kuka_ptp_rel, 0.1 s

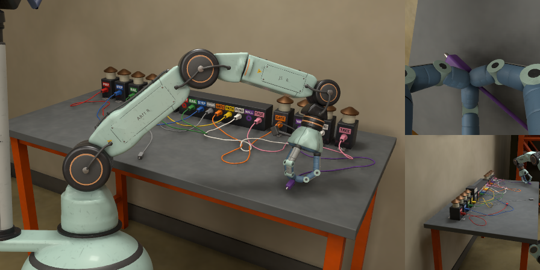R joints 83 42 64 -5 93 -44, 18 -542 25, -35 30 -88, 67 -58 -47, 3, tips 0 -11 129, 7 1 132, -9 2 131. Torso joints 17. Base. Camera -1051 -278 582, 93 -1 -37, -1 -100 2

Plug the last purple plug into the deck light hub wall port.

PTP_REL {A1 0.16, A2 -0.24, A3 -0.67, A4 -0.06, A5 0.89, A6 -0.24}
GRIP(0.0)
SET_middle({middle_x 0.5, middle_y -1.0, middle_z 0.7})
